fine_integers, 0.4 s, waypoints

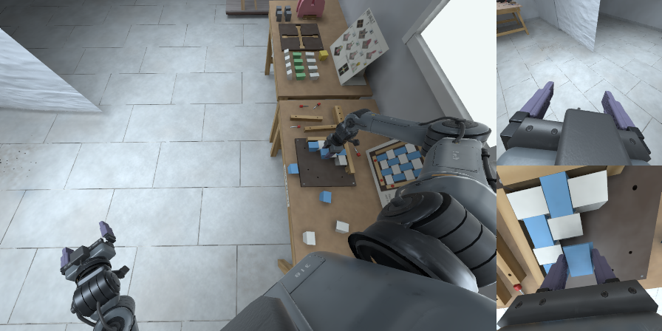R 275 -627 87, -1 0 -100, -82 58 1, 47. L 485 392 356, 86 25 -44, 20 -96 -17, 94. Base. Head -36 69. Camera 205 -33 926, 29 -21 -93, -59 -81 0
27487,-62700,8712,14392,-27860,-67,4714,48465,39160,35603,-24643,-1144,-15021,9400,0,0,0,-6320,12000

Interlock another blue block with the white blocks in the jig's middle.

27136,-62588,6877,14446,-27964,-5,3724,48458,39155,35601,-24644,-1141,-15020,9400,-5,10,1,-6320,12000
